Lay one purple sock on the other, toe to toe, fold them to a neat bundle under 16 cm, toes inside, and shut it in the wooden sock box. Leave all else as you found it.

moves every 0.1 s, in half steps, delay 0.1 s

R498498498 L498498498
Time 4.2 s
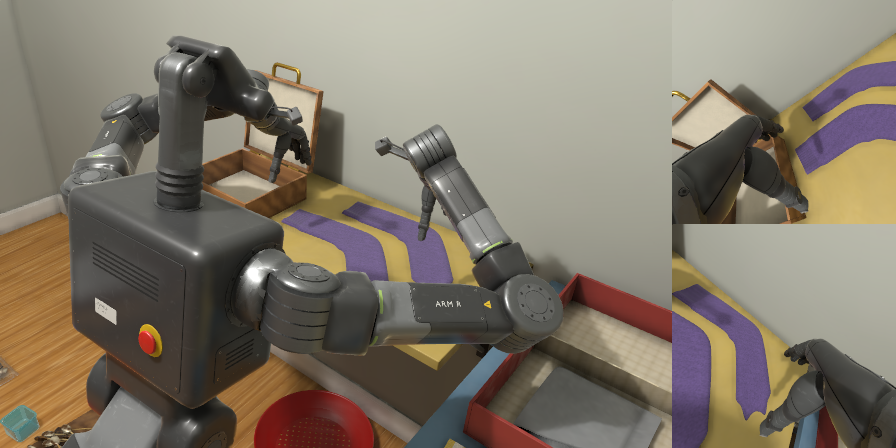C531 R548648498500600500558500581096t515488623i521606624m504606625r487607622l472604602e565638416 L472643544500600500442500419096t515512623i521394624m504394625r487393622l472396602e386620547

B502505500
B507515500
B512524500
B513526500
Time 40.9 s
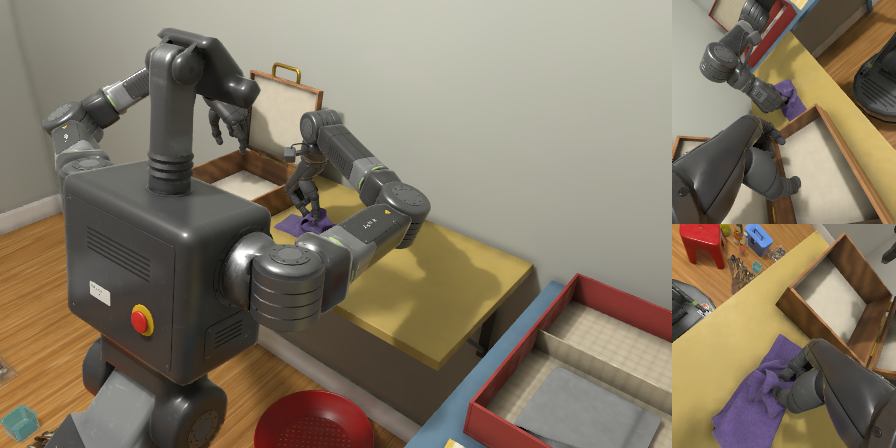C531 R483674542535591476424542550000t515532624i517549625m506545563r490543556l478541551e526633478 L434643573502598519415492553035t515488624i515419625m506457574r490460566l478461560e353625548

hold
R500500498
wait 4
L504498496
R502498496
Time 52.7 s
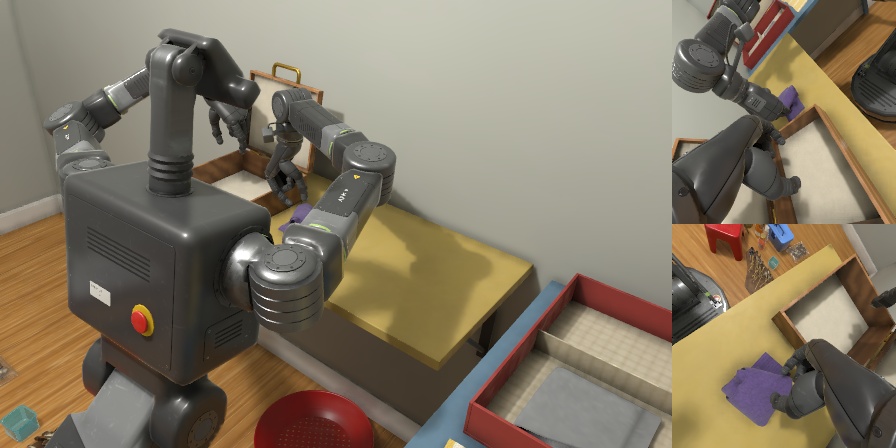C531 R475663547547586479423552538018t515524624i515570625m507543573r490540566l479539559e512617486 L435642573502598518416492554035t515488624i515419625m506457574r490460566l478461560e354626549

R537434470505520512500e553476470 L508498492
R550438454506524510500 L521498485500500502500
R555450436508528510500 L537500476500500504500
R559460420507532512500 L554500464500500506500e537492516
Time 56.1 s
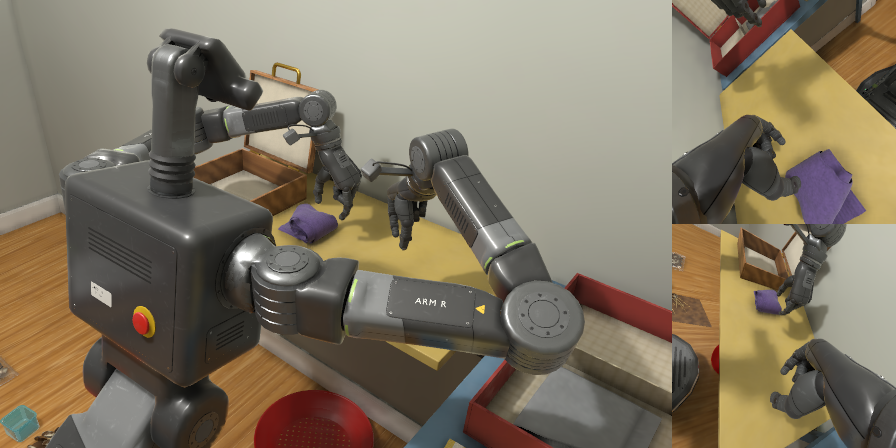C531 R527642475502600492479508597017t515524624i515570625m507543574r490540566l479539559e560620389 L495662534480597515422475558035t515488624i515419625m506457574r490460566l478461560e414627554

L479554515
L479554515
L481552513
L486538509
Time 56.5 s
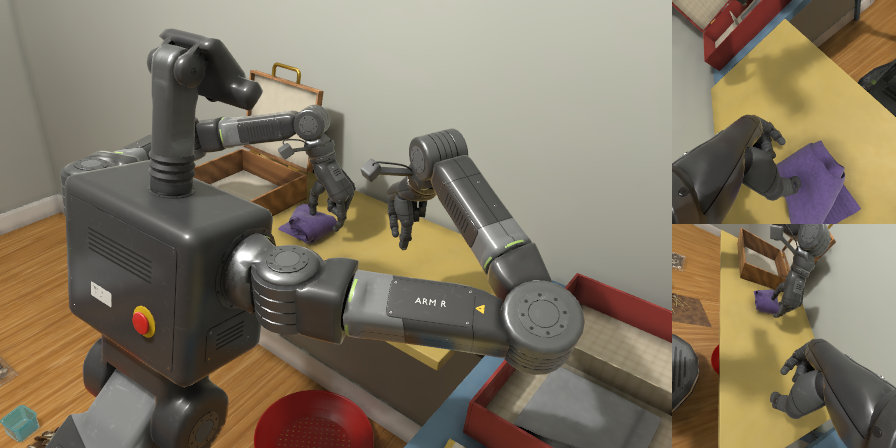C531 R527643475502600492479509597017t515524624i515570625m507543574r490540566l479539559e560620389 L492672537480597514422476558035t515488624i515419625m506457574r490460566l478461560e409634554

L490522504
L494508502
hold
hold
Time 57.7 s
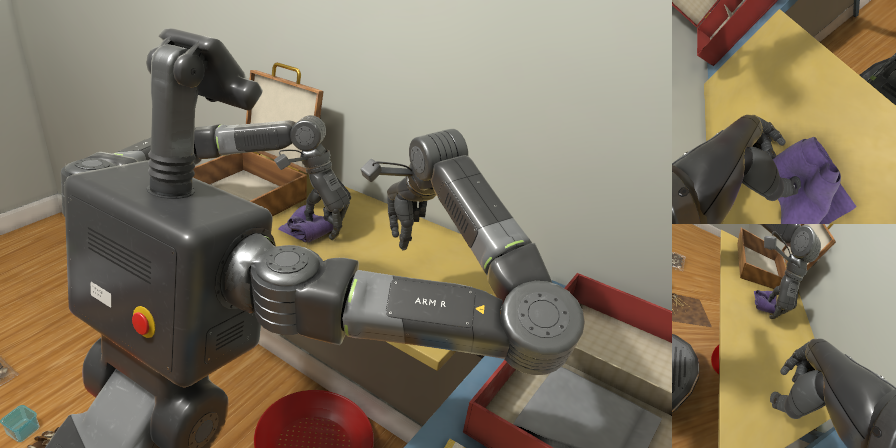C531 R527643475502600492479508597017t515524624i515570625m507543574r490540566l479539559e560620389 L490678538480597515422475558034t515487624i515420625m506457574r490460566l478461560e407636554

Lt500495500i500505500
L496502500i500504500
Li500504500
Lt500496500i500504500
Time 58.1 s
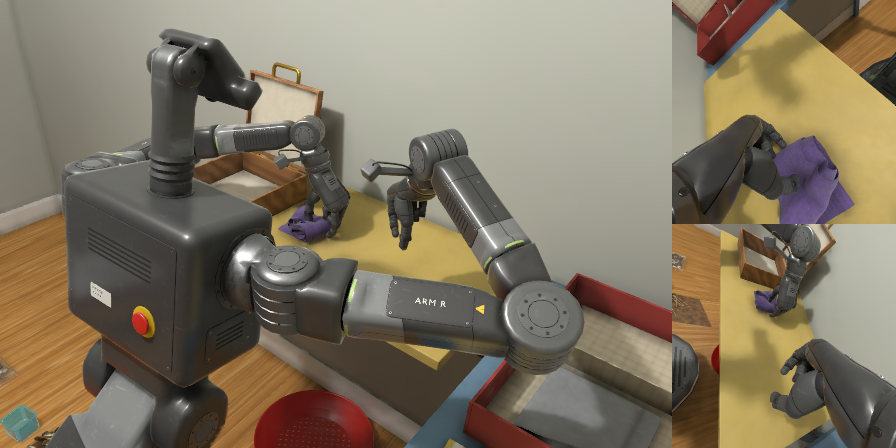C531 R527643475502600492479508597017t515524624i515570625m507543574r490540566l479539559e560620389 L490678539480597515422475558028t515485624i515426625m506457574r490460566l478461560e407636555

Lt500495500i500504500
Li500504500
Li500504500
Lt501500500i500504500
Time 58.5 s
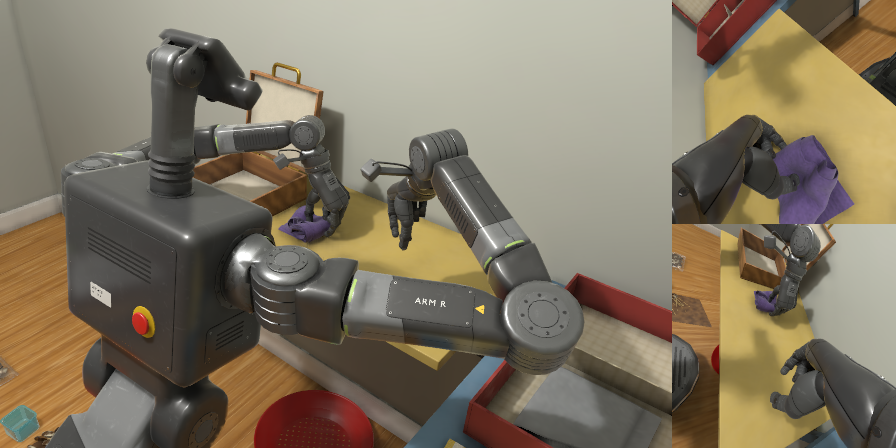C531 R527643475502600492479508597017t515524624i515570625m507543574r490540566l479539559e560620389 L490678539480597515422475558025t515484624i515430625m506457574r490460566l478461560e406636555

L498504500i500504500
Li500504500
Lt500499500i500504500
Li500505500
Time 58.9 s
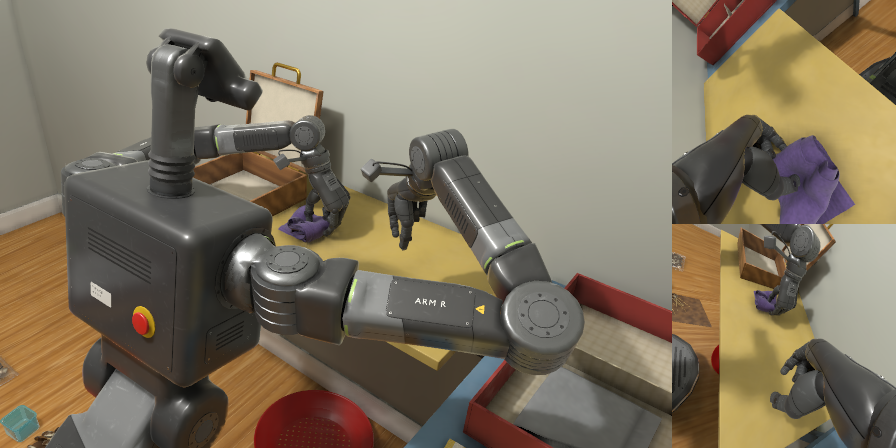C531 R527643475502600492479508597017t515524624i515570625m507543574r490540566l479539559e560620389 L490678539480597515422475558024t515485624i515435625m506457574r490460566l478461560e407637555

Li500505500
Li500505500
L496504500i500506500
Li501506500
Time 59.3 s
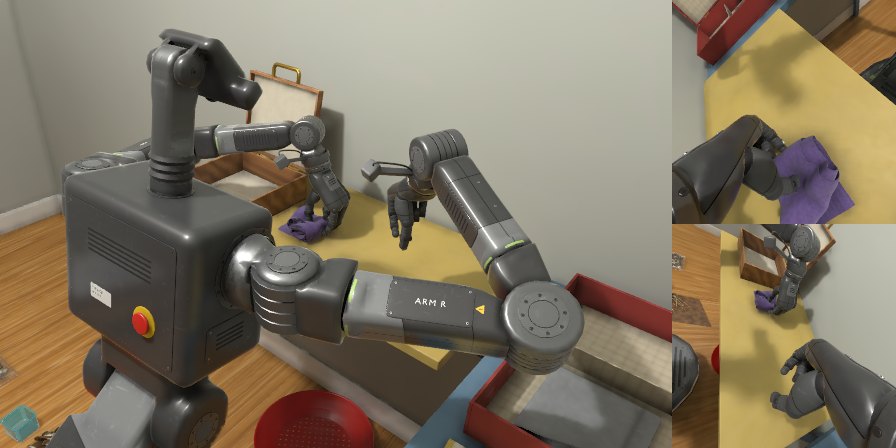C531 R527643475502600492479508597017t515524624i515570625m507543574r490540566l479539559e560620389 L490678539480597515422475558022t515486624i515439626m506457574r490460566l478461560e407637555

Li501507499
Li501508499
Li501507499
Li501507499
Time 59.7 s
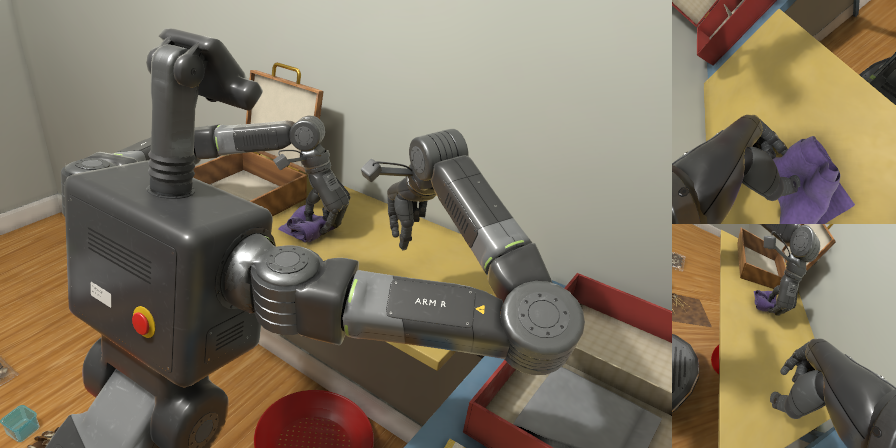C531 R527643475502600492479508597017t515524624i515570625m507543574r490540566l479539559e560620389 L490678539480597515422475558020t515486624i516445626m506457574r490460566l478461560e406637555

Li501507498
hold
Lt501491500i501507498
Lt501482498i502513495m500500497r500500498l501500498
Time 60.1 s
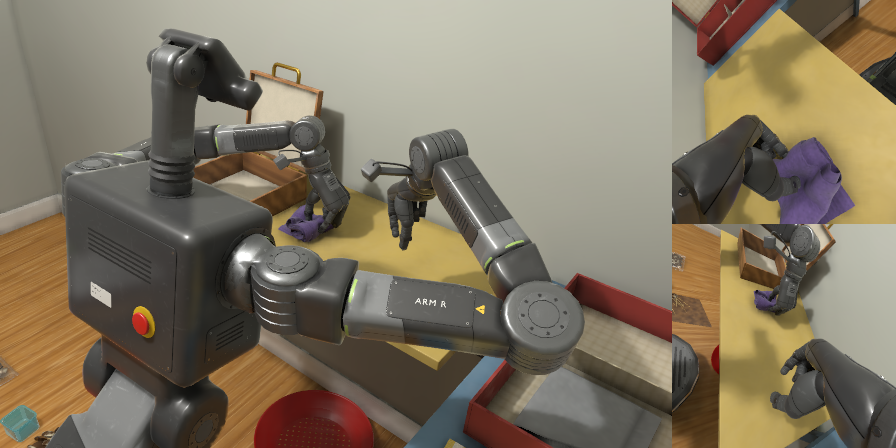C531 R527643475502600492479508597017t515524624i515570625m507543574r490540566l479539559e560620389 L490678539480597515422475558019t515487624i517449625m506457574r490460566l478461560e406637555

Lt502474495i504521490r500500497
Lt502472494i504522489m500500497r500500497l501500497
Lm500500497r500500497
Lm500500497r500500497l501500498
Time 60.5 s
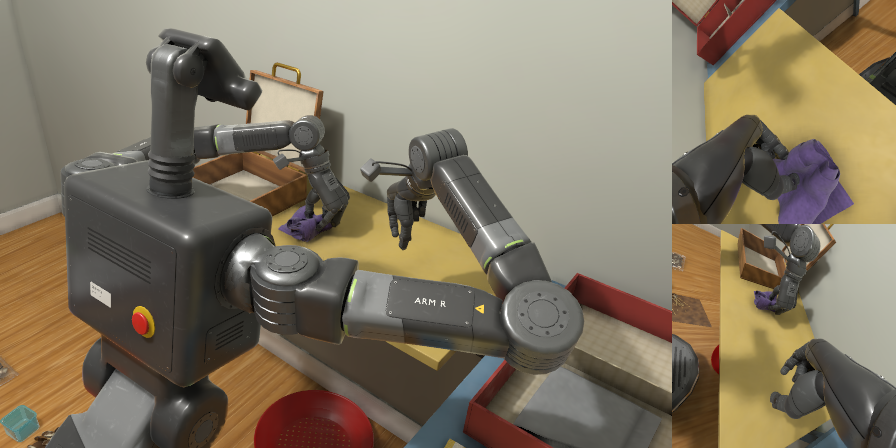C531 R527642475502600492479508597017t515524624i515570625m507543574r490540566l479539559e560620389 L490678539480597515422475558012t515483624i518455623m506456571r490460563l479461557e406637555

Lt502474494m500500497r500500497l500500498
L498494498t502473494i503519490m500500497r500500497l500500498
L498474498500498500500m500500497l500500498
L498452500502496502500t502472494i504520489m500500497r500499497l500499498
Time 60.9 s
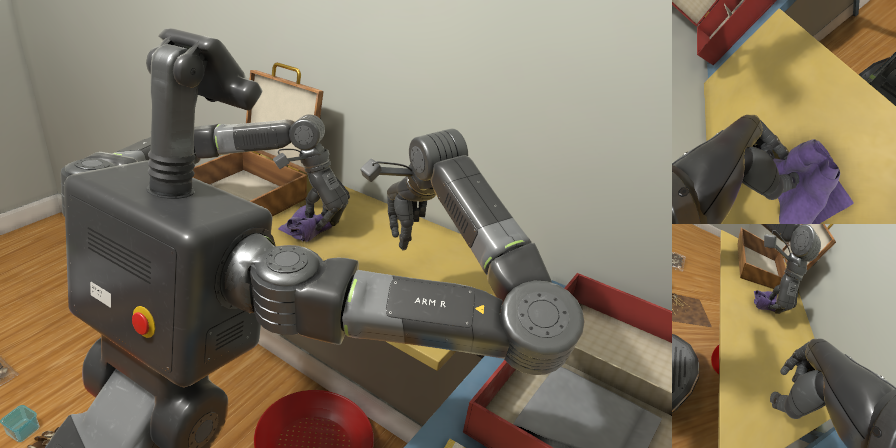C531 R527643475502600492479509597017t515524624i515570625m507543574r490540566l479539559e560620389 L490677539480597515422475558010t515481624i518455624m506456567r490460560l479461554e406636555

L500434500502494504500t503472493i504521489m500500497l500499498
R496498498 L496424502504492506500m500499498l500499498
L490422506506494508500t503472493m500499498r499499499
L482422509507496512500m500499499l500499499
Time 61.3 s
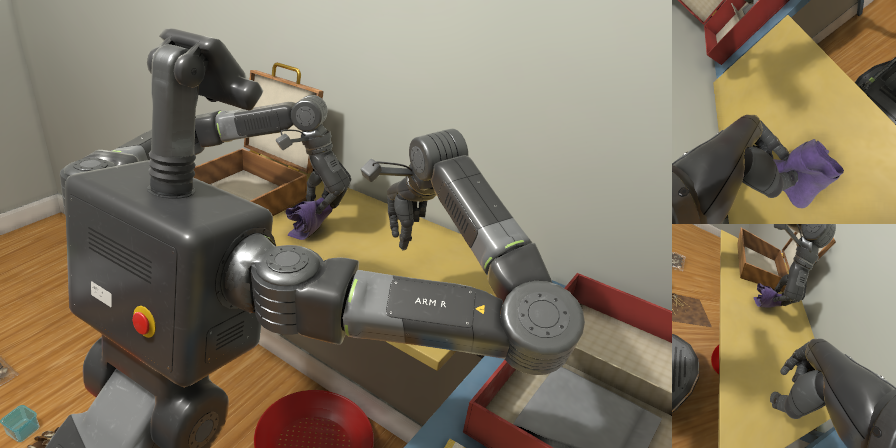C531 R527643475502600492479508597017t515524624i515570625m507543574r490540566l479539559e560620389 L489664539476596516421471554009t514479624i518454624m506456564r490459557l478459552e409630555

L475422515509496514500r500499499
L469424519511498517500t503471492r500498499e508440496
L463424522511500518500
L465434523511500517500
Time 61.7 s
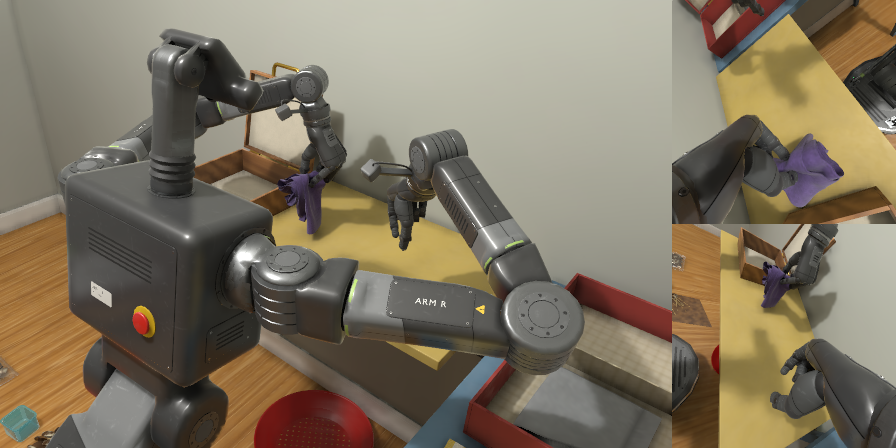C531 R527643475502600492479509597017t515524624i515570625m507543574r490540566l479539559e560620389 L484649543466592522423460550009t514479625i518454624m506455563r490458556l478458551e410620555

L471446519509500514500e500458494
L480464511506500510500e500464494
hold
L496494502502500502500
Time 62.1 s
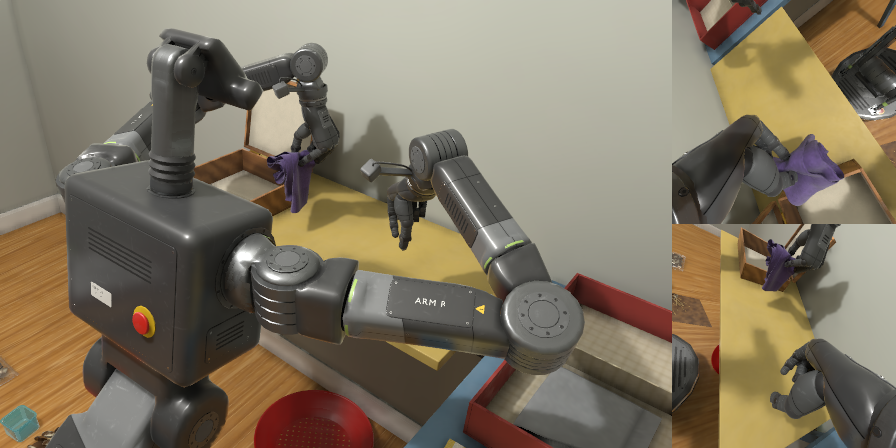C531 R527643475502600492479508597017t515524624i515570625m507543574r490540566l479539559e560620389 L479640546459587526427451548009t513479625i518455624m506455563r490457556l478458551e411611554

hold
hold
hold
L496498498
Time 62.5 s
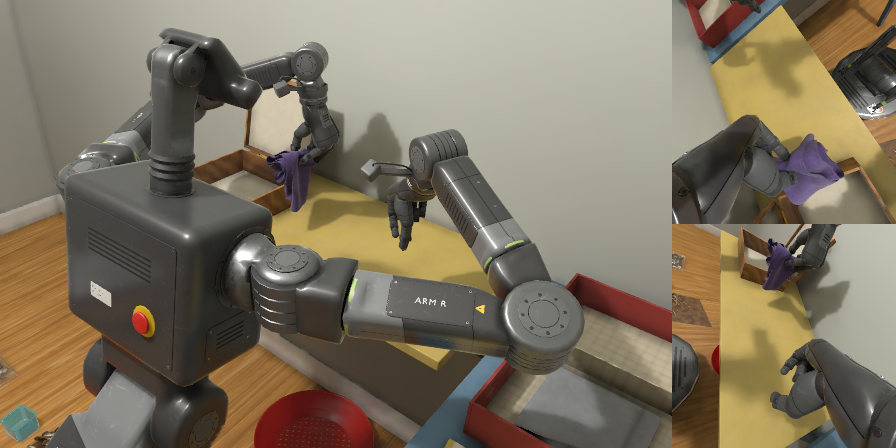C531 R527643475502600492479509597017t515524624i515570625m507543574r490540566l479539559e560620389 L479640546458587527427451547009t513479625i518455624m506455563r490457556l478458551e411610553

hold
hold
hold
hold
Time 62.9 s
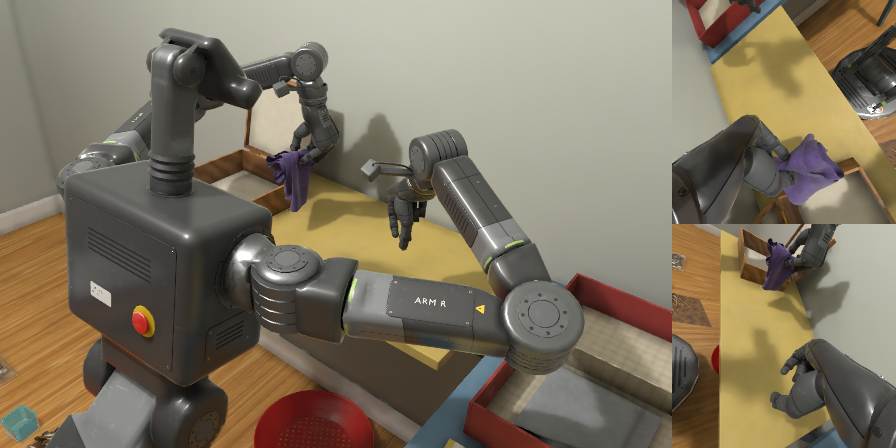C531 R527643475502600492479508597017t515524624i515570625m507543574r490540566l479539559e560620389 L479640546458587527427451547009t513479625i518455624m506455563r490457556l478458551e411610553

hold
hold
L483486511500504500500
L467470525500508500500e472478503
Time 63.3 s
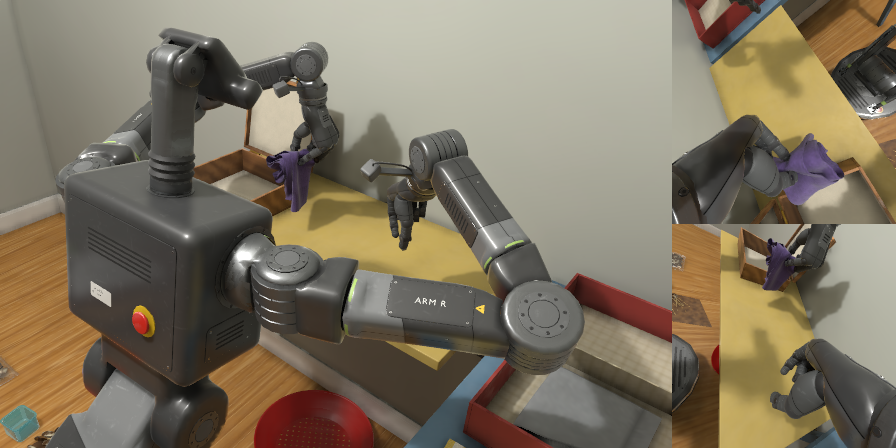C531 R527643475502600492479508597017t515524624i515570625m507543574r490540566l479539559e560620389 L479640546458587527427451548009t513479625i518455624m506455563r490457556l478458551e411610553

L450456538502512500500e454462502
L440452545502512500500e446452500
Re500494498 L432458553500510500500e440462497
L425470559500508500500e436478501
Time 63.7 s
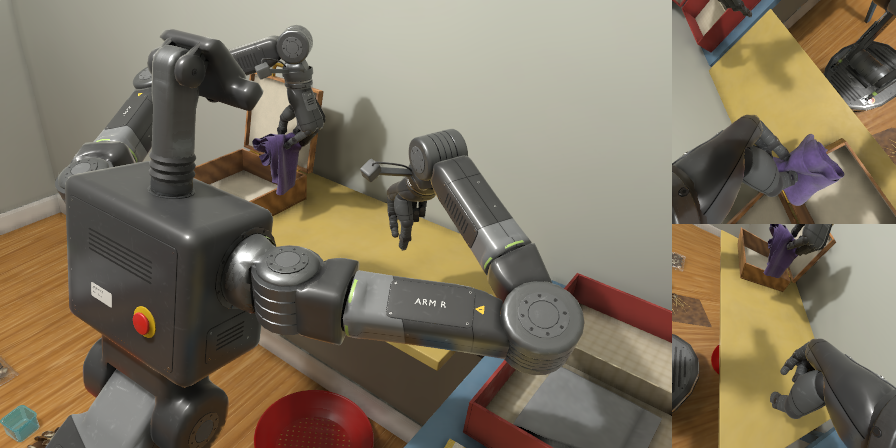C531 R527643475502600492479508597017t515524624i515570625m507543574r490540566l479539559e560620389 L469632554461587530431450552009t514479625i518455624m506455563r490457556l478458551e403604554

L421484563500506500500e432486501
L417498564e430498501
L419504567e436506501
L419506565
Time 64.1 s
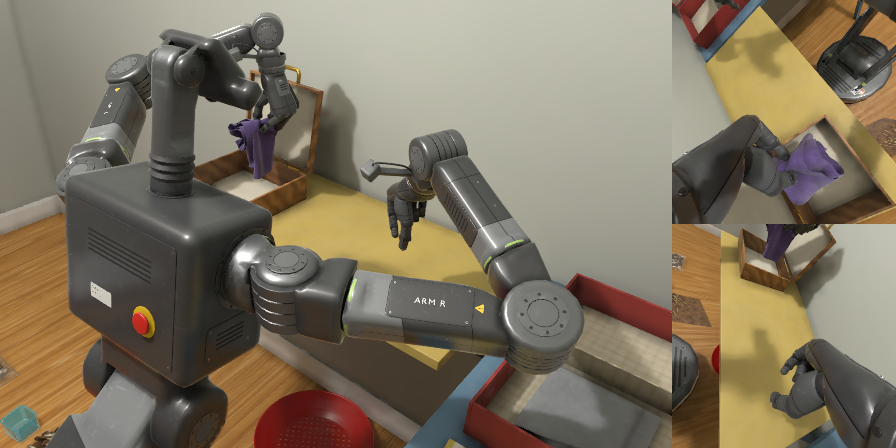C531 R527643475502600492479508597017t515524624i515570625m507543574r490540566l479539559e560620389 L454630567462587531432451555009t514479625i518455624m506455563r490457556l478458551e389601554

L421510565
L423514561
L432528553
L442540546
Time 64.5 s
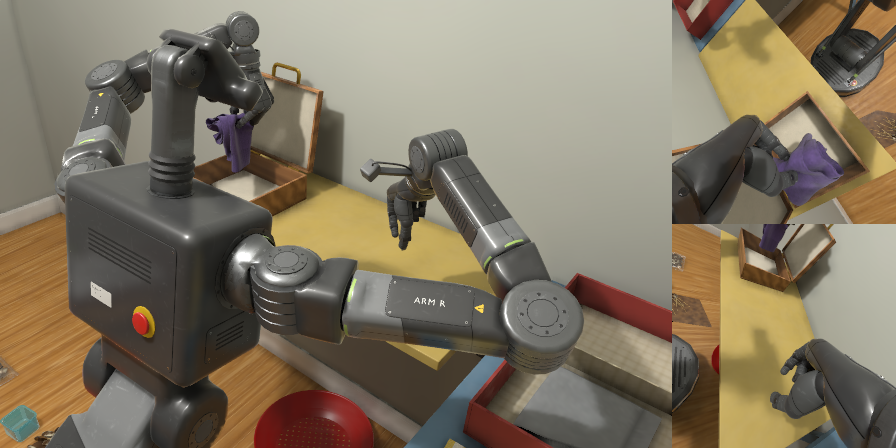C531 R527643475502600492479508597017t515524624i515570625m507543574r490540566l479539559e560620389 L439632579462587531432451555009t514479625i518455624m506455563r490457556l478458551e378604554

L459554532e468522499
L475562519
L488568505
L496568500
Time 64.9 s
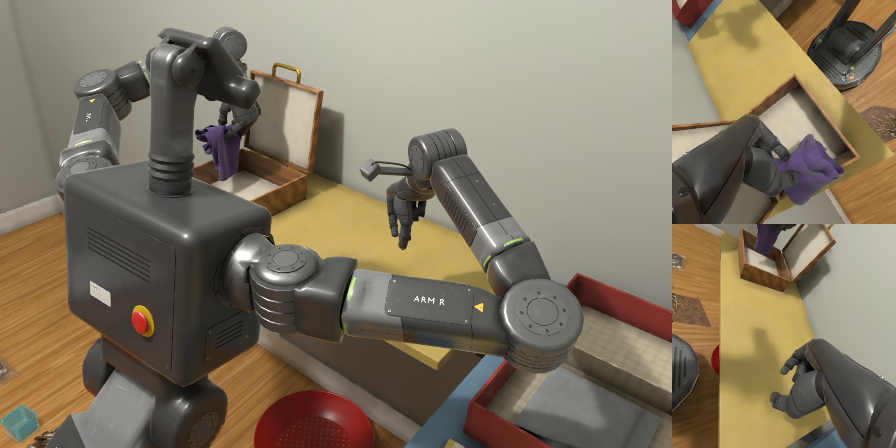C531 R527642475502600492479508597017t515524624i515570625m507543574r490540566l479539559e560619388 L431644586462587531432451555009t514479625i518454624m506455563r490457556l478458551e371609553

L506562494
L515556487498502498500
L523546479496502494500
L527538473494500492500
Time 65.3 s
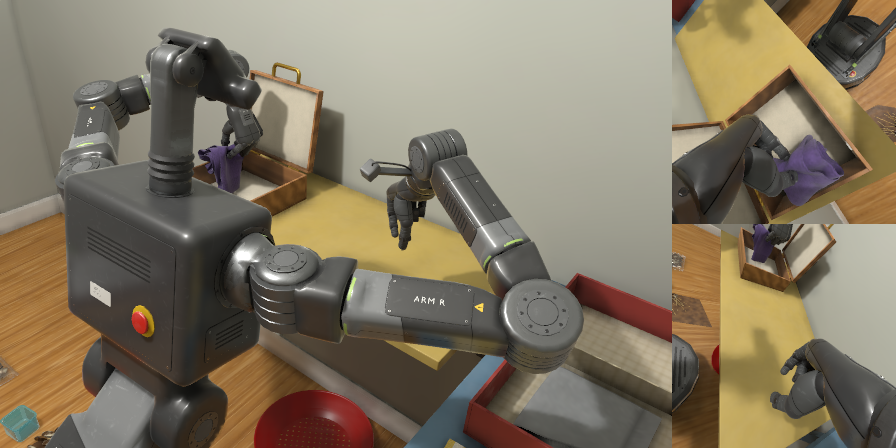C531 R527643475502600492479509597017t515524624i515570625m507543574r490540566l479539559e560619388 L433656584462587531433451556009t514479625i518454624m506455563r490457556l478458551e369615554

L529532473494500492500
L529532473492500492500
L529530475492500490500
L527528475490500490500
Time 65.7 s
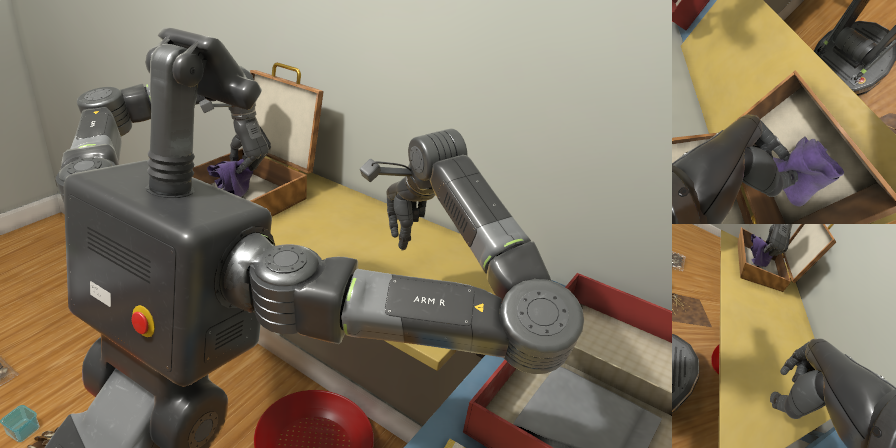C531 R527643475502600492479509597017t515524624i515570625m507543574r490540566l479539559e560619388 L439664579467591527430458557009t514479625i518454624m506455563r490457556l478458551e370618554

L523526477491500488500
L521526479491500488500
L517526483489500485500
L515524487489500485500
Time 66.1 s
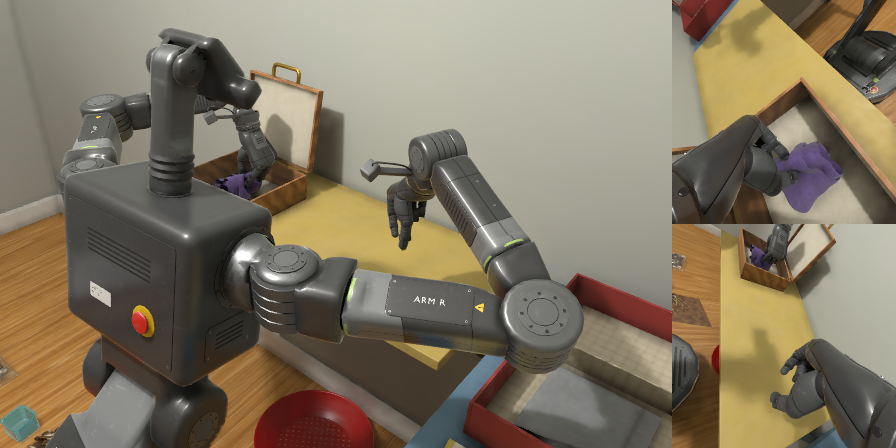C531 R527643475502600492479509597017t515524624i515570625m507543574r490540566l479539559e560619388 L444670575475594521427467560008t514478625i517454624m506455563r490457556l478458551e370622555

L508522492489500485500
L504516494491500488500
L500510498494500492500
hold
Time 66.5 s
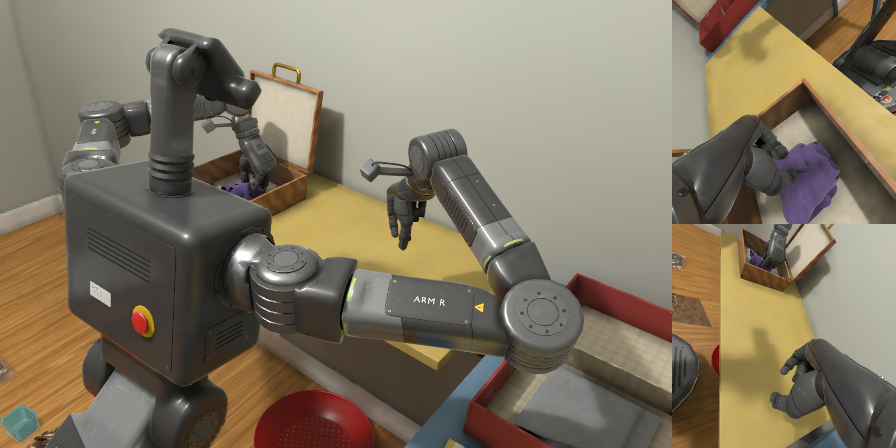C531 R527643475502600492479509597017t515524624i515570625m507543574r490540566l479539559e560619388 L447674573483598514424478562008t514477625i517453624m506455563r490457556l478458551e368626554

hold
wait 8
L498496498t503474493i504522489
L498494498t503482496i502509496m500501503r500501502l500500501
L498492498t502496499i499486501m500502507r500502506l500501503
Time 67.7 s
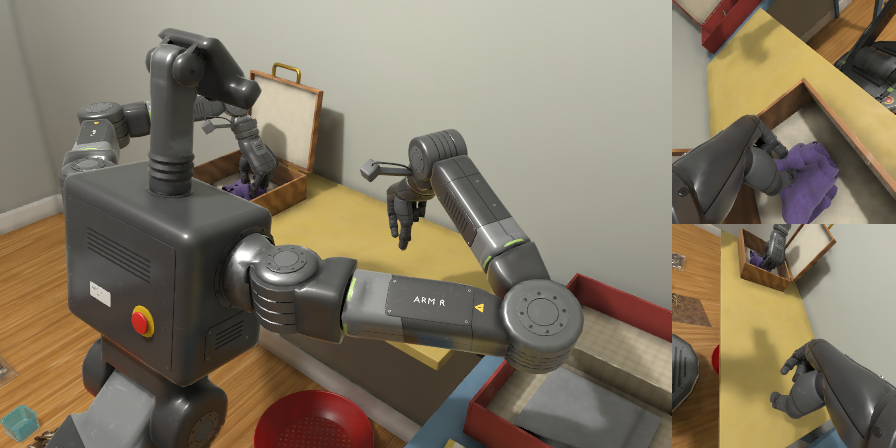C531 R527643475502600492479509597017t515524624i515570625m507543574r490540566l479539559e560619388 L447674573484598514424479562008t514477624i517453624m506455563r490457556l478458551e368626554

L500492498t501505500i497475502m500500508r500501506l501502505
L500490498t501508500i497474499m500500506r500501504l500501504
L500486500t501509500i498478497m500500505r500500502
L498472500t500507500i499491499r500500502l500500502
